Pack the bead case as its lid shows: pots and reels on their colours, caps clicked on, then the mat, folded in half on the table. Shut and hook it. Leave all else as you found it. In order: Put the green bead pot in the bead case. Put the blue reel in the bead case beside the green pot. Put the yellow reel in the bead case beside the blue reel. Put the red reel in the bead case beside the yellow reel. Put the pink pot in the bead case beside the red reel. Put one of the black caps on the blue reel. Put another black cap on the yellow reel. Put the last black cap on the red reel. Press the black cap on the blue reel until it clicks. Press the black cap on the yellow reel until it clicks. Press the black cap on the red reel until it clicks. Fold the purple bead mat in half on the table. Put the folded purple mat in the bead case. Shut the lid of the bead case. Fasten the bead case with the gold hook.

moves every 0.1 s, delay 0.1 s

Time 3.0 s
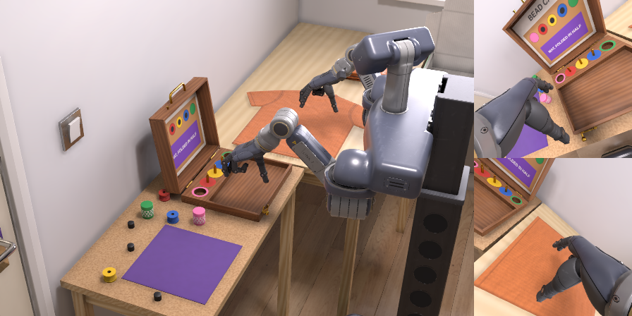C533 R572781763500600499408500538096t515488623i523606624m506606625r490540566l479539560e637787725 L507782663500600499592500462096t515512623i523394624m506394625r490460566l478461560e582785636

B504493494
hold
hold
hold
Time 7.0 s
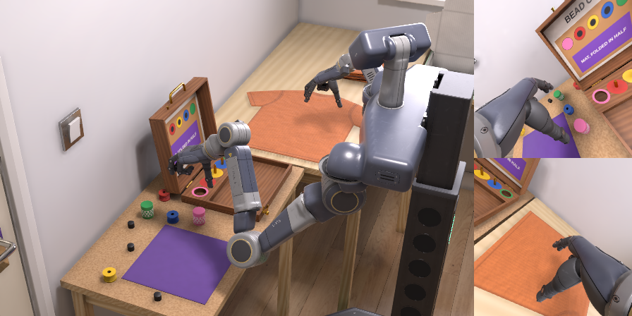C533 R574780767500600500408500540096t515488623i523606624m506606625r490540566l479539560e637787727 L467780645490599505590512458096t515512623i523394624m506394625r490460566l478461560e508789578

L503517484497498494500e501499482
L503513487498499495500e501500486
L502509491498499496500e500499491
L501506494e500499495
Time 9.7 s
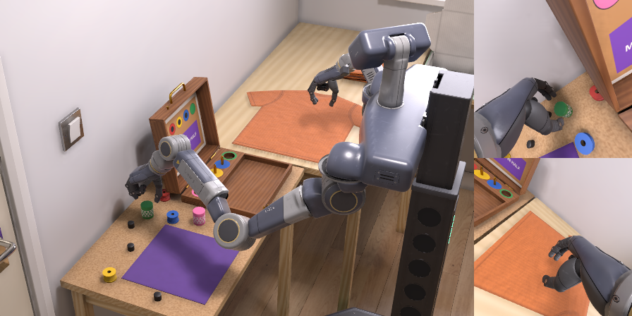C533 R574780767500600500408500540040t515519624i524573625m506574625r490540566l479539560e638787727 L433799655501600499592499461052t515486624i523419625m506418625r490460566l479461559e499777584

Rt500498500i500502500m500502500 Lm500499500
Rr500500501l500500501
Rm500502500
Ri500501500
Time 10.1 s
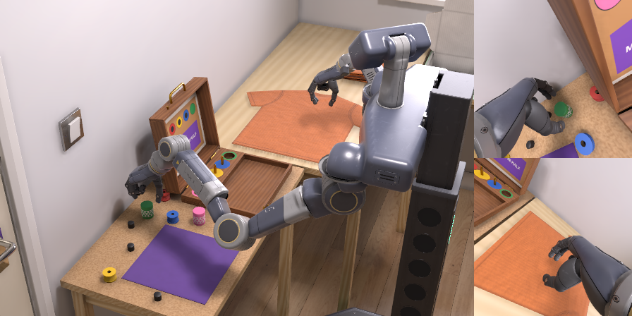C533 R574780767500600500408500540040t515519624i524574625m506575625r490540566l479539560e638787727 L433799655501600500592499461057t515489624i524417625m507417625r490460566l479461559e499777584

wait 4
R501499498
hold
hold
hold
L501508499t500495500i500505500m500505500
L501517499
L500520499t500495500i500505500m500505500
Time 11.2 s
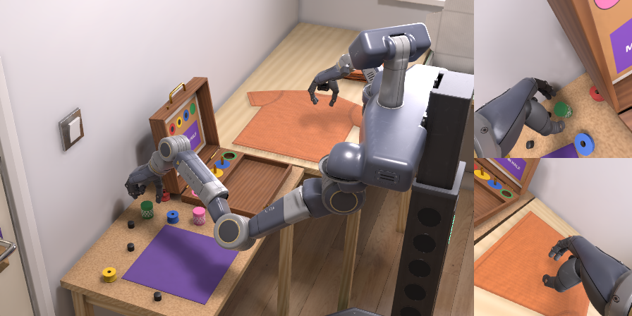C533 R575780766500600500408500540040t515519624i524574625m506575625r490540566l478539560e638787727 L433802655501600500592499461053t515487624i524419625m507419625r490460566l479461559e500779584

L500517499t500496500i500505500m500505500
L501510499t500496500i500505500m500505500
L501503499t500496500i500505500m500505500
Lt500496500i500505500m500505500
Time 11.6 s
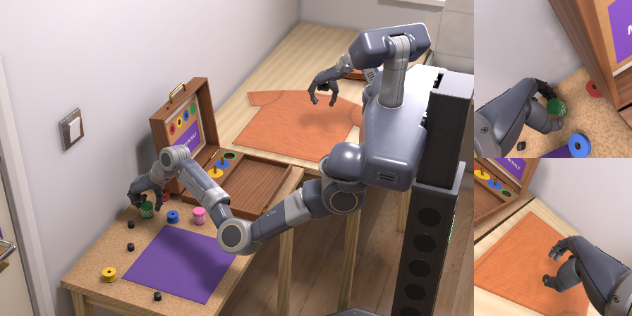C533 R574780766500600500408500540040t515519624i524574625m506575625r490540566l478539560e638787727 L433808655501600500592499461041t515482624i524426625m507426625r490460566l479461559e501781584

Lt500496500i500505500m500505500
Lt500496500i500505500m500505500
L500497498t500496500i500505500m500505500
L500488498t499500500i500502500m499500500
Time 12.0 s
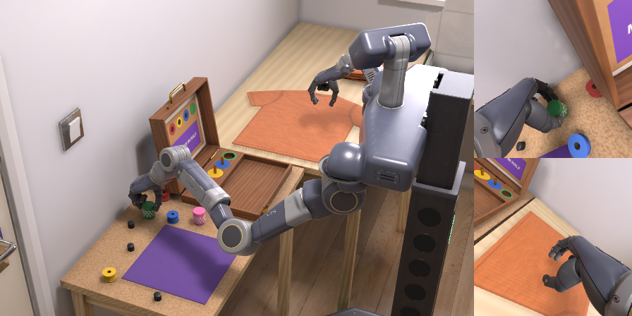C533 R575780766500600500408500540040t515519624i524574625m506575625r490540566l478539560e638787727 L433808655501600500592499461033t515479625i524431625m507431626r490460566l479461559e501781584

L501475499t500493499i500502500m500503499r500500499
L504461500t501486497i499505499m500505498r500500497l500500498
L511454501t502481495i499507498m500508497e489480502
L529465504i499508498r500500497l501500497
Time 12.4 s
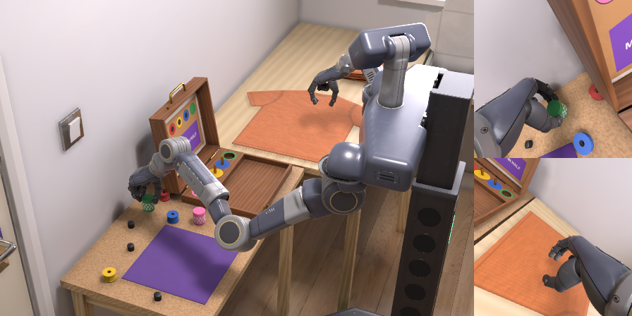C533 R574780766500600500408500540040t515519624i524574625m506575625r490540566l478539560e638787727 L433798655501600500592499461031t515478625i524432626m506431626r490460565l479461559e499777585

L546483506t501482496i499510497m499510497r500500497
L554493507r500500497l501499498
L556496508r500500497l500500498
L555497512
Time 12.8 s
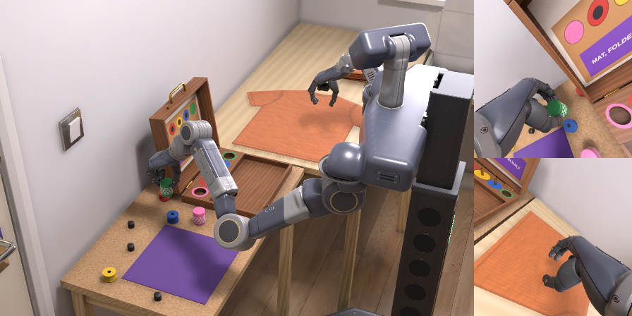C533 R575780766500600500408500540040t515519624i524574625m506575625r490540566l478539560e638787727 L453788658500600500592500461029t515477624i524433625m506432625r490460561l479460555e501779585

L553497517r500499497l500500498e504505513
L546498527e502498524
L537499539e501493533
L527499548r500499498l500499498e501487540
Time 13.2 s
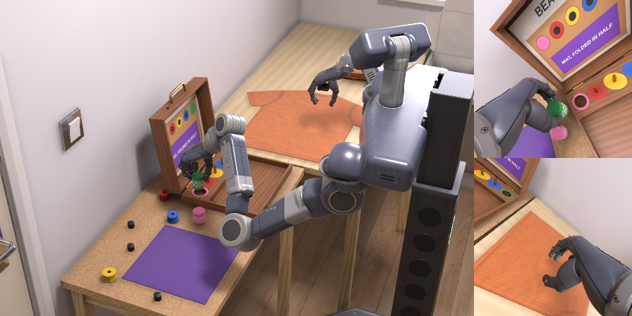C533 R575780766500600500408500540040t515519624i524574625m506575625r490540566l478539560e638787727 L472787665500600500592500461029t515477624i524433625m506433625r490460558l479460553e502780590

L519499551
L516499552
L516499553r499499499l500499499
R501498498 L516499553
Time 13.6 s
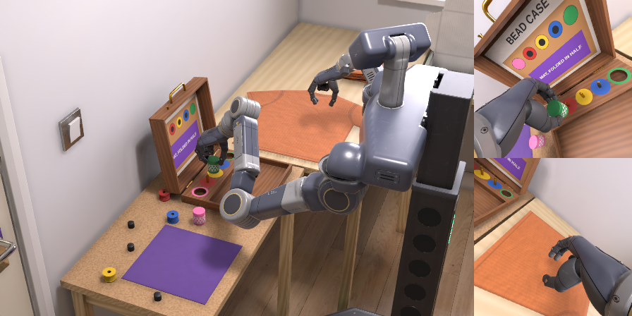C533 R574780766500600500408500540040t515519624i524574625m506575625r490540566l478539560e638787727 L483787691501600500592499461029t515477624i524433625m506433625r490459557l478459551e505772614

L516500553e516478541
L516502552e519476540
L515506550
L513516543
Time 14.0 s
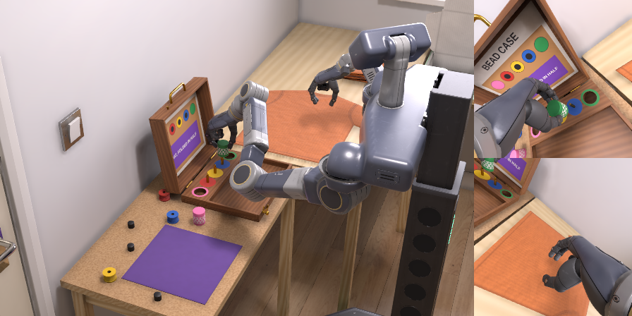C533 R575780766500600500408500540040t515519624i524574625m506575625r490540566l478539560e638787727 L490788714501600499592499461029t515477624i524433625m506433625r490458556l478459551e514762632

L510525533
L506525518
L502518507
L500509501
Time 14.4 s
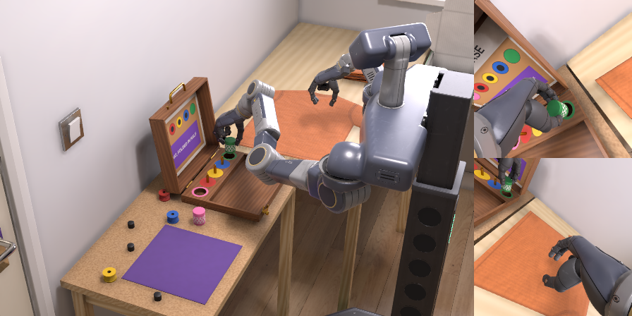C533 R575780766500600500408500540040t515519624i524574625m506575625r490540566l478539560e638787727 L494797727501600500592499461029t515477624i524433625m506433625r490458556l478459551e521761638

hold
hold
L499502500500500500500
L499504502499500499500
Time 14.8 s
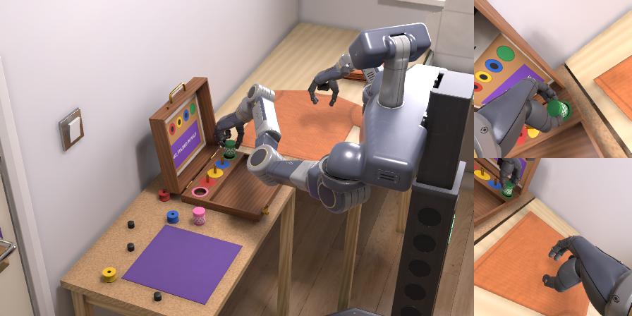C533 R575780766500600500408500540040t515519624i524574625m506575625r490540566l478539560e638787727 L494799727501600500592499461029t515477624i524433625m506433625r490458556l478459551e522762638

L500506502
L501507500
L500509499
L500513498
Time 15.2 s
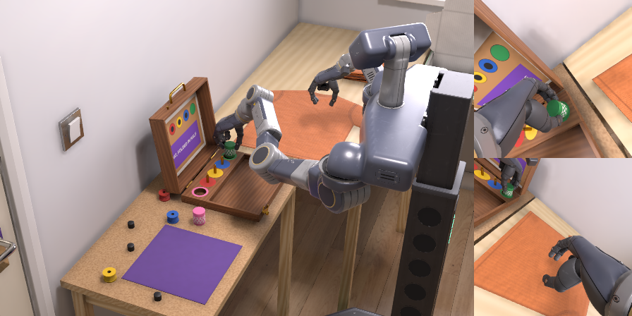C533 R575780766500600500408500540040t515519624i524574625m506575625r490540566l478539560e638787727 L493801728501600499592498461029t515477624i524433625m506432625r490458556l478459551e523761640

L501512498500500499500
hold
hold
hold
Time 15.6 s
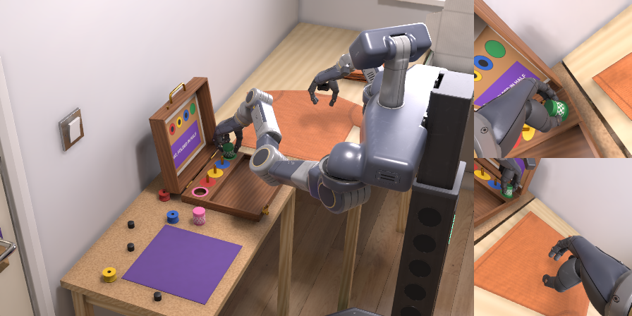C533 R574780766500600500408500540040t515519624i524574625m506575625r490540566l478539560e637787727 L493804728502600499592498461028t513476624i524435624m505431626r490458556l478459551e523762639

L501496499t504483496i498506499m501511496r500499500
L501489499
L502487499503500500500
L504489499507500500500
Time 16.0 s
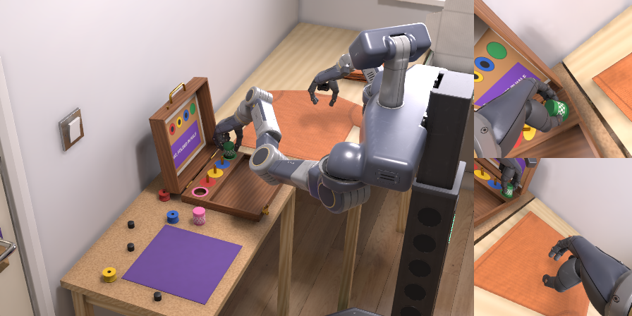C533 R575780766500600500408500540040t515519624i524574625m506575625r490540566l478539560e638787727 L493802728502600499592498461028t516476624i524434625m506432625r490457556l478459551e523761640

L504494499508500500500
L503497499507500501500
hold
L501499499501500500500
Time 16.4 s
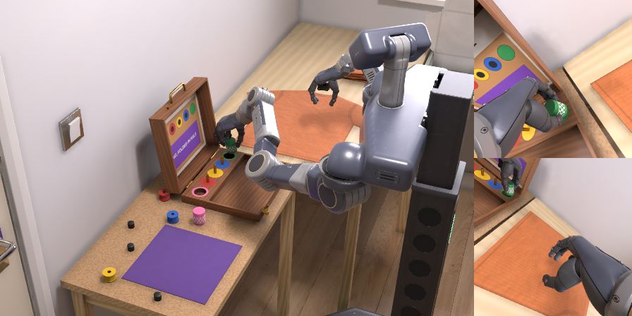C533 R575780766500600500408500540040t515519624i524574625m506575625r490540566l478539560e638787727 L495799729502600509592502460028t516476624i523434625m506432625r490457556l478459551e520765636

L501499499
hold
Lt500482495i499507498
hold
hold
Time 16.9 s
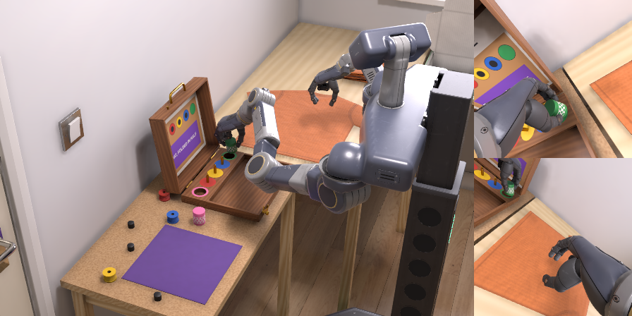C533 R575780766500600500408500540040t515519624i524574625m506575625r490540566l478539560e638787727 L495799729502599510592502460028t516476624i524434625m506432625r490457556l478459551e520766635

L501499499498500501500
L501499499495500503500
L501499500491500505500
L501499500489500507500
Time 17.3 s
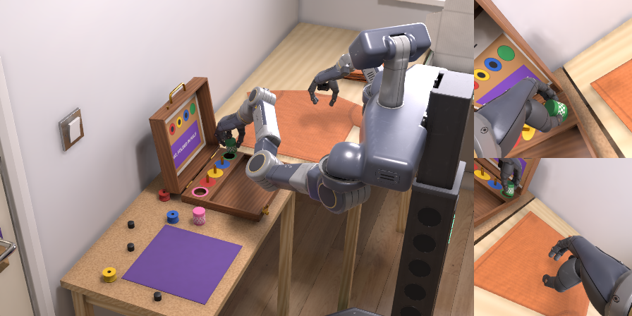C533 R575780766500600500408500540040t515519624i524574625m506575625r490540566l478539560e638787727 L495799729499600505592503460028t515476624i524434625m506432625r490457556l478459551e522763639

L501499500489500508500
L500500499490500507500
L500501499493500505500
L500503499496500503500
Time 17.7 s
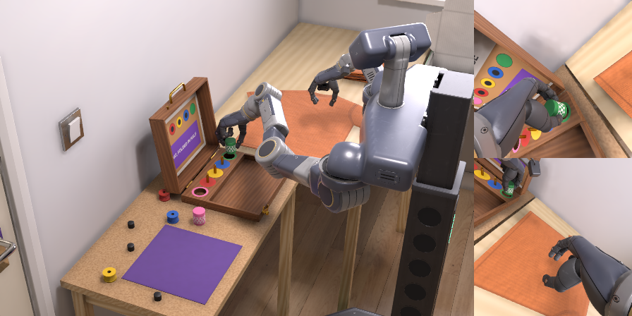C533 R575780766500600500408500540040t515519624i524574625m506575625r490540566l478539560e638787727 L494799729489599489591506460028t515476624i524434625m506432625r490457556l478459551e529757645

hold
hold
L501499498500500500500
hold
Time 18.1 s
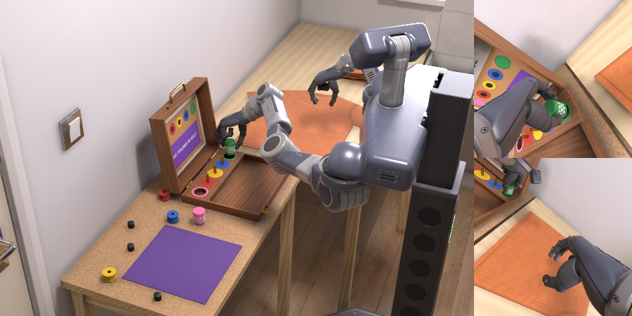C533 R575780766500600500408500540040t515519624i524574625m506575625r490540566l478539560e638787727 L494800729487598486591506460028t515476624i524434625m506432625r490457556l478459551e530756646

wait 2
L499502497
L498505496501500499500
L498507496
L499508497
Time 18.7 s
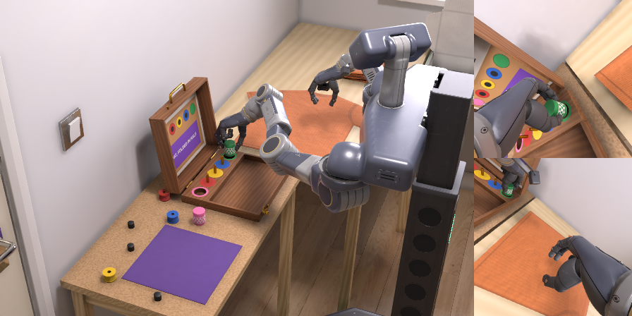C533 R575780766500600500408500540040t515519624i524574625m506575625r490540566l478539560e638787727 L493802728488598487591506460028t515476624i524434625m506432625r490457556l478459551e529758645

L501510498
L501511499
L501507499
hold
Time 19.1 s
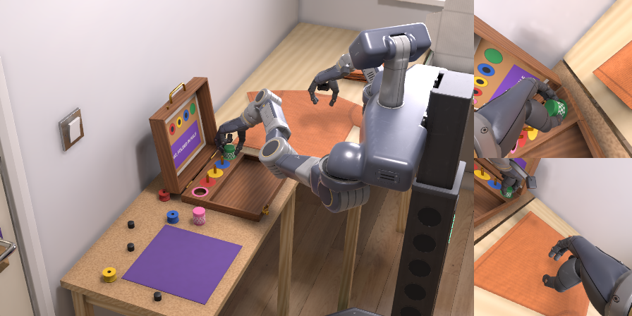C533 R575780766500600500408500540040t515519624i524574625m506575625r490540566l478539560e638787727 L493806728488598487591506460028t515476624i524434625m506432625r490457556l478459551e530759644

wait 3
Lt500491498i499504499m500505498
L500500498t501500500i500501500m500501500
Lt500501500i500498500m500499500
Lt500502500i500497500m500497500
Lt500503500i500496500m500496500
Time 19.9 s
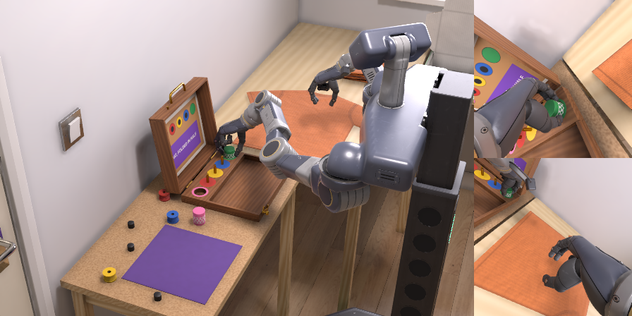C533 R575780766500600500408500540040t515519624i524574625m506575625r490540566l478539560e638787727 L493807728488598487591506460031t515478624i524433625m506431626r490457556l478459551e530760644

L501498498t500508500i500490500m500492500r500501502l500501501
L501489498t500516500i500486500m500488500r500501504l501502505
L500478496t500512500l500501504
L496473484501500500500t500505500r500501506e478498488
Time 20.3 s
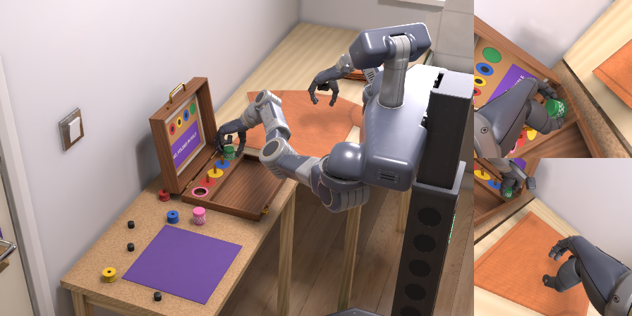C533 R575780766500600500408500540040t515519624i524574625m506575625r490540566l478539560e638787727 L493804728488598487591506460053t515488624i524421625m506419626r490458559l478460554e529759644

L492475470501500499500l501501504
L487485456501500498500t500498500r500501505l501501504
L485493448502500498500r500500502l501501504
L485498445502499498500r500500502
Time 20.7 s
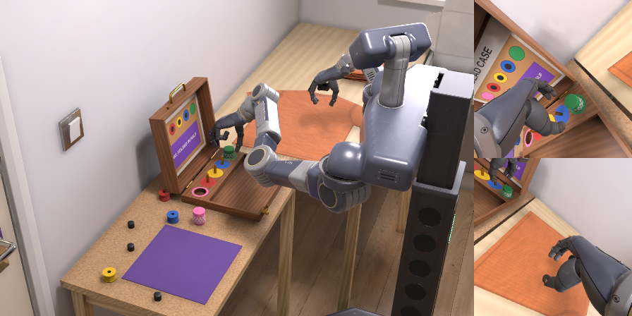C533 R575780766500600500408500540040t515519624i524574625m506575625r490540566l478539560e638787727 L490796717489599488591505459058t515490624i524417625m506416626r490459564l479461558e517763634

L485499445502499498500
L485499445502500497500e481521454
L485499444e485518453
L485499444501500498500e490518454
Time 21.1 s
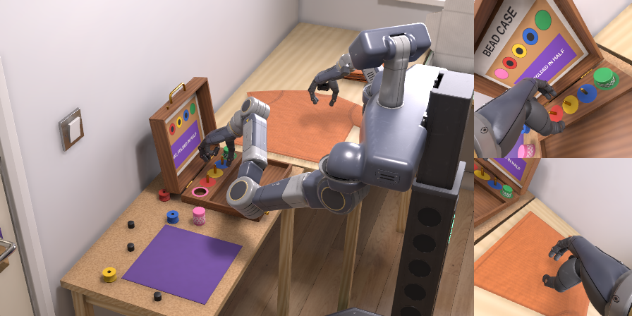C533 R575780766500600500408500540040t515519624i524574625m506575625r490540566l478539560e638787727 L483795694492599492592504460058t515490624i524417625m506416626r490459566l479461560e506774614

L484499445502500498500e495518455
L481499447502500497500e498516456
L477499449502500497500e501512458
L469499455502500498500e501508464
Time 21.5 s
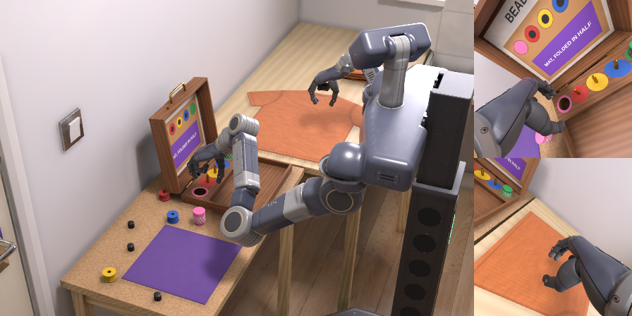C533 R575780766500600500408500540040t515519624i524574625m506575625r490540566l478539560e638787727 L476795670495600495592502460058t515490624i524417625m506416626r490459566l479461560e504782593

L461501463502500498500e500503471
L459510470502499498500
L461518476502499498500
L472521483
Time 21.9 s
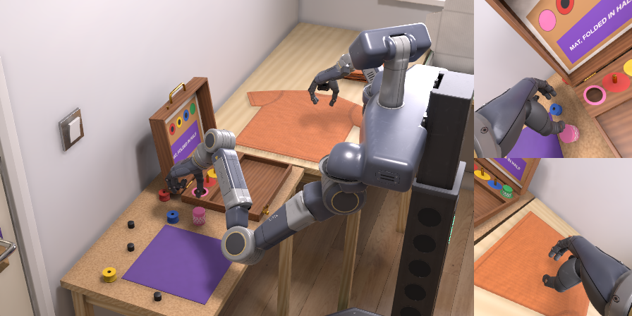C533 R575780766500600500408500540040t515519624i524574625m506575625r490540566l478539560e638787727 L460796654499600498592501460058t515490624i524417625m506416626r490459566l479461560e504785579

L484519490501500499500
L494512495
L498504498
L500500499
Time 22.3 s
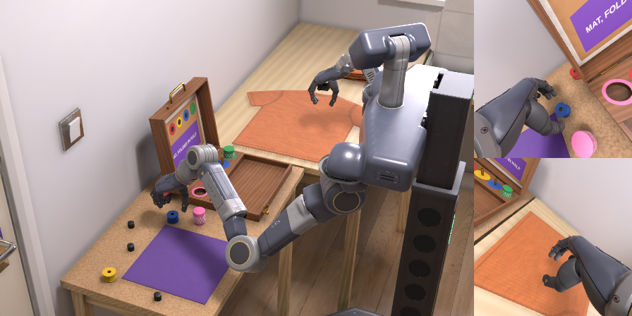C533 R575780766500600500408500540040t515519624i524574625m506575625r490540566l478539560e638787727 L452804649501600500592499461058t515490624i524417625m506416626r490459566l479461560e507788576

hold
hold
L501508500t500495500i500505500m500505500
L501516500
L500519500t500495500i500505500m500506499
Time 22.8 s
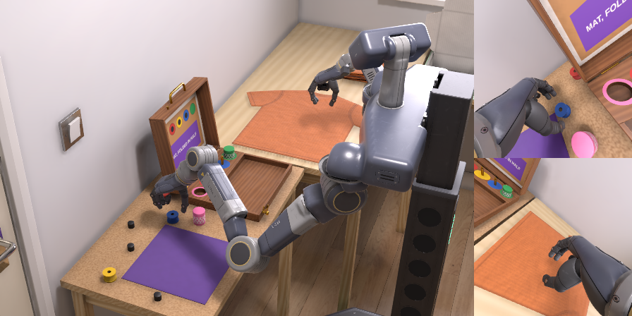C533 R575780766500600500408500540040t515519624i524574625m506575625r490540566l478539560e638787727 L452807650501600500592499461053t515487624i524420625m506419626r490459566l479461560e508789576

L500517499t500496500i500505500m500506499
L501511499t500496500i500505500m500505500
Lt500496500i500505500m500504500
Lt500496500i500505500m500504500
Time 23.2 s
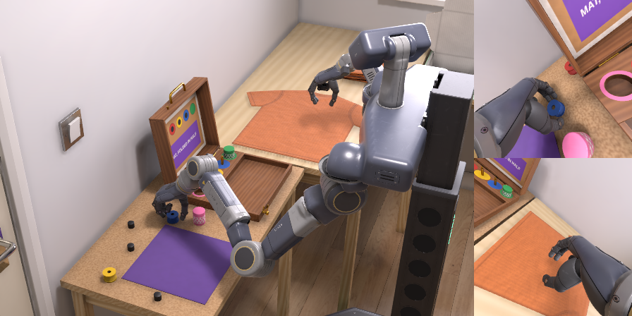C533 R575780766500600500408500540040t515519624i524574625m506575625r490540566l478539560e638787727 L452813650501600500592499461041t515482624i524426625m506426625r490459566l479461560e510792575

Lt500496500i500504500m500505500
Lt500496500i500505500m500505500
Lt499496500i500504500m500504500
Lt499496500i500504500m500505500
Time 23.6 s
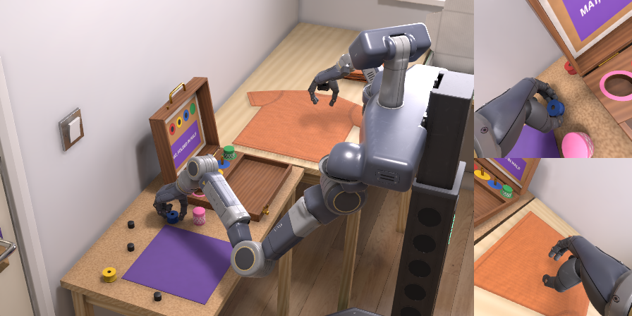C533 R575780766500600500408500540040t515519624i524574625m506575625r490540566l478539560e638787727 L452813650501600500592499461032t516478624i524431625m506431625r490459566l479461560e510792575

L500497499t500496500i500505500m500505500
L500488499t500501500m501500500
L502477500t500496499i499501500m500501499e490489500
L506464503t501488497i499503499m500504498r500500498l500499498
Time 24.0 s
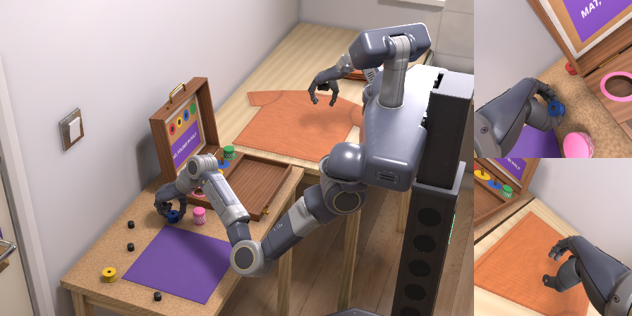C533 R575780766500600500408500540040t515519624i524574625m506575625r490540566l478539560e638787727 L451811650501600500592499461028t515477625i524435626m506434626r490459566l479461560e509791576

L512459509t501485497i499504499m500506498r500500497l501500497
L525470521i499505498m500506498l501500497
L535485531i499506498m500507498r500500497l501499497
L537493539r500500497l501500497e496493528
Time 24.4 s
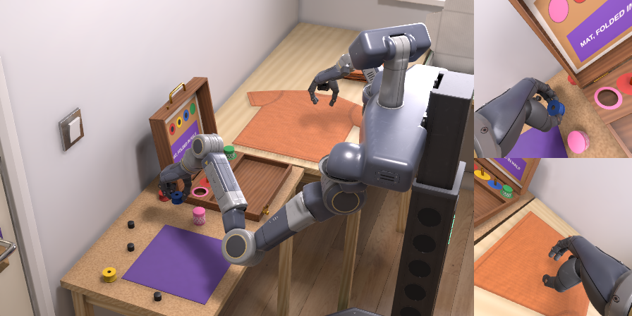C533 R575780766500600500408500540040t515519624i524574625m506575625r490540566l478539560e638787727 L459796657501600500592499461025t515474624i524434625m506433625r490459563l479461557e504784583

L533495543t501487497i499507498m500508498l500500498e496490532
L527497546t501485496i499508498m500508497r500500497l500500498e498488537
L523498548t501484496m499509497l500500498e501487540
L521498550r500499497l500499498e503485542
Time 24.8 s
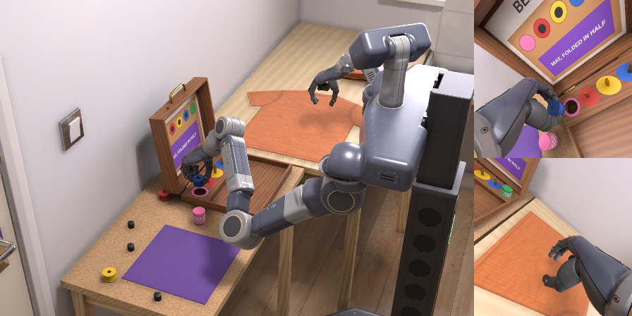C533 R575780766500600500408500540040t515519624i524574625m506575625r490540566l478539560e638787727 L473794676501600500592499461025t515474624i524435625m507434625r490460560l479461554e503779599

L521498550e506484542
L521498550m500508497r500499498l500499499e510483542
L520498549e513481542
L518498546
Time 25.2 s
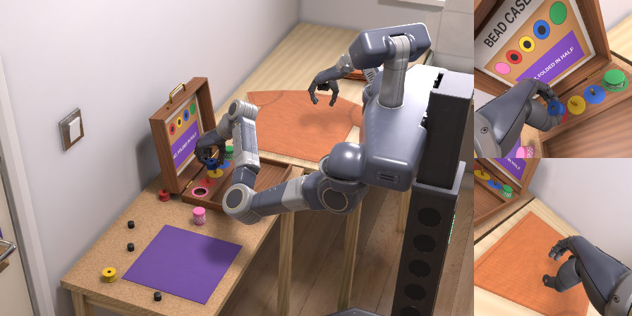C533 R575780766500600500408500540040t515519624i524574625m506575625r490540566l478539560e638787727 L482794699501600499592499461025t515474624i524435625m506434625r490459557l479460552e507771618

L516499540t501483496r500499499l500499499
L511502527
L506505513
L502504503
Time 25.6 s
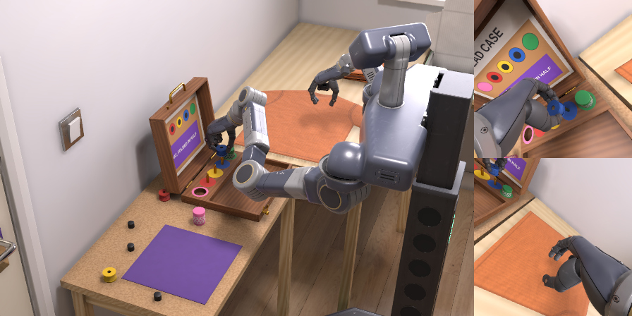C533 R575780766500600500408500540040t515519624i524574625m506575625r490540566l478539560e638787727 L488795714501600499592499461024t515474624i524435625m506434625r490458556l478459551e513766628

hold
hold
hold
L500501499500500502500
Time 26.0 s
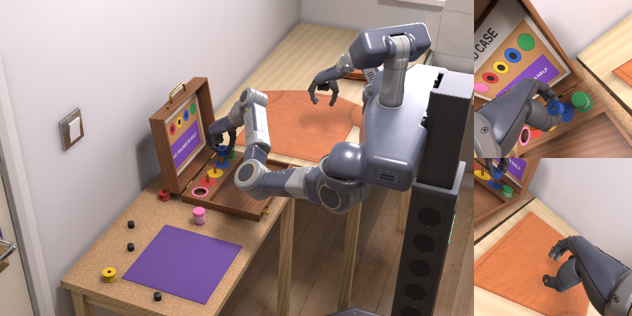C533 R575780766500600500408500540040t515519624i524574625m506575625r490540566l478539560e638787727 L488795715501600500592499461024t515474624i524435625m506434625r490458556l478458551e513767628

L500504499500500504500
L500506499
L500508499
L500512498500500501500
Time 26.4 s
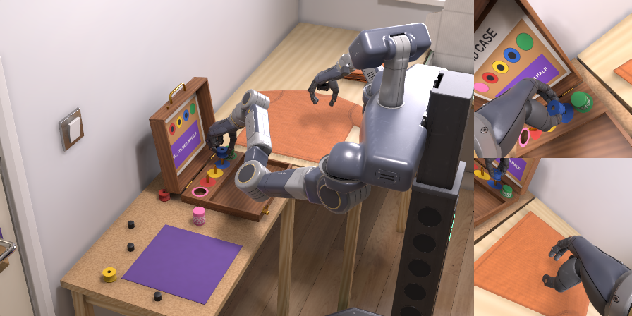C533 R575780766500600500408500540040t515519624i524574625m506575625r490540566l478539560e638787727 L487797715497600500592503461024t515474624i524435625m506434625r490458556l478458551e513768628

L501515498t500484496m500509497r499499499
L501514499500500500500
L500513499
L501507499
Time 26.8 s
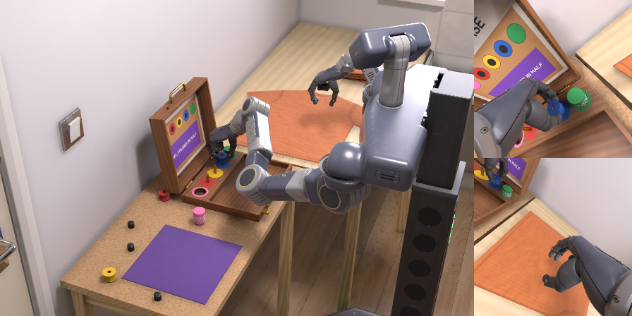C533 R575780766500600500408500540040t515519624i524574625m506575625r490540566l478539560e638787727 L487804715497600499592503461024t515474624i524435625m506434625r490457556l478458551e514771627

hold
hold
hold
L500500499t500492498i499504499m500505498
Lt501500500i500501500m500501500
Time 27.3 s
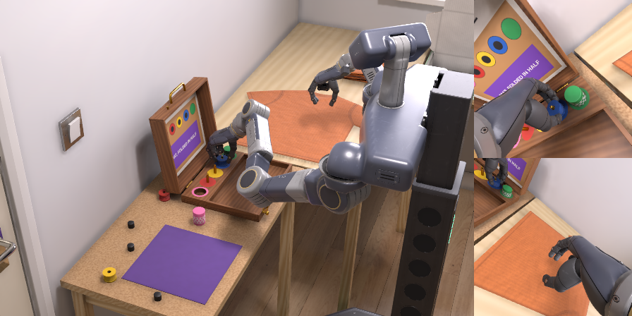C533 R575780766500600500408500540040t515519624i524574625m506575625r490540566l478539560e638787727 L487805715497600499592503461025t515474624i524435625m506434625r490457556l478458551e514772627

Lt500501500i500498500m500498500
Lt500502500i500497500m500497500
Lt500503500i500496500m500496500
L501498498t500507500i500492500m500492500r500501502l500501501
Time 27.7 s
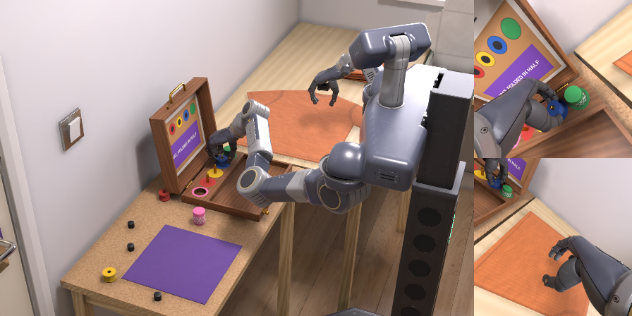C533 R575780766500600500408500540040t515519624i524574625m506575625r490540566l478539560e638787727 L487805715497600499592503461031t515477624i524432625m506431626r490457556l478458551e514772627

L501488498t500513500i500485500m500486500r501503503l501503503
L499477496r500501505l501502505
L496474482r500501503e487493490
L492478465t500502500r500500506
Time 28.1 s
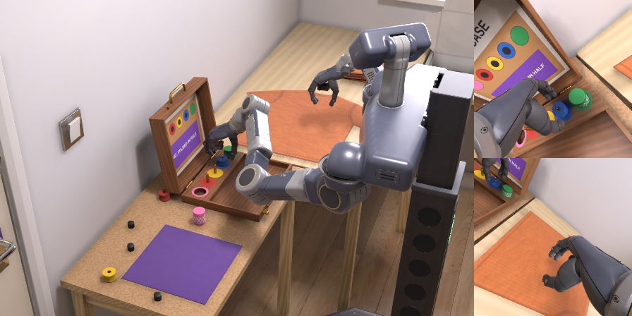C533 R575780766500600500408500540040t515519624i524574625m506575625r490540566l478539560e638787727 L487799714497600500592503460056t515489625i524418625m506418626r490459560l479461555e514770627

L488489452l500499503
L486498446500500499500r500500504
L486502444l500500502
L487503444e493519455
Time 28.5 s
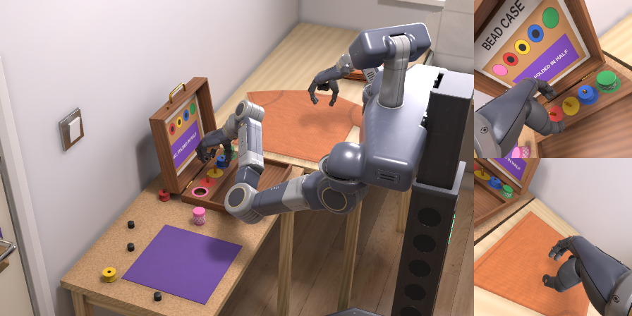C533 R575780766500600500408500540040t515519624i524574625m506575625r490540566l478539560e638787727 L482795693497600500592503461058t515490625i524417625m506417626r490459565l478460558e506775612

L487503444l500500501e496517455
L486503445l501500501e500517456
L482503446499500499500e503515457
L478503447e505513459
